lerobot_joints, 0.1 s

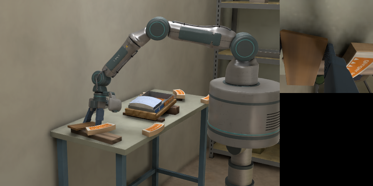R joints -43 73 65 -154 -42 110, 483 525 15, -17 24 -96, -98 -10 16, 85. Torso joints 304. Camera -1167 1607 704, 75 -61 -25, -63 -77 1
{"j1.pos": -43.2, "j2.pos": 73.5, "j3.pos": 64.8, "j4.pos": -154.3, "j5.pos": -42.4, "j6.pos": 109.5, "grip.pos": 95, "t1.pos": 303.6}

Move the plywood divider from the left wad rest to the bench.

{"j1.pos": -42.9, "j2.pos": 71.9, "j3.pos": 66.4, "j4.pos": -154.0, "j5.pos": -41.9, "j6.pos": 108.8, "grip.pos": 95, "t1.pos": 303.4}
